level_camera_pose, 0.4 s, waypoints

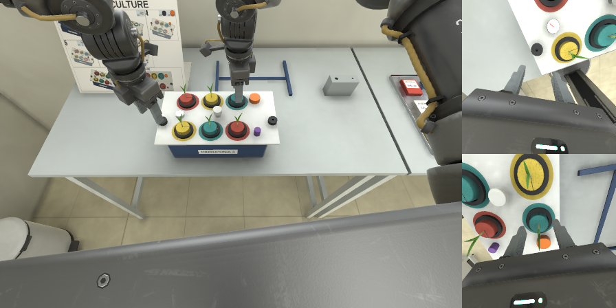R 20 460 479, 1 100 0, -9 0 100, 52. L -213 423 360, 0 100 0, 82 0 -58, 52. Base. Camera 1444, 0 87 49, 100 0 0
R505615370501600500491500600052 L447606340500600500582500442052 B500500500

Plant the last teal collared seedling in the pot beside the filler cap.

R505592367501600500491500600052
